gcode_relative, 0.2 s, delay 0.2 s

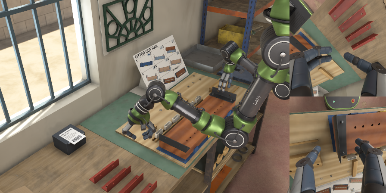R 439 -278 130, -1 24 -97, 0 97 24, 91, tips 0 -55 150, 12 53 151, -12 53 151. L 501 432 194, 0 0 -100, 67 74 0, 26, tips 0 22 129, 12 -21 130, -12 -21 130. Base. Camera -137 1187 1033, 53 -66 -54, -79 -62 -2

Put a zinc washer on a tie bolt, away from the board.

T1 G91 G1 X0.0 Y0.0 Z0.0 A0.0 B0.0 C0.0 S126.1
T2 G91 G1 X0.0 Y0.0 Z0.0 A0.0 B0.0 C0.0 S26.4
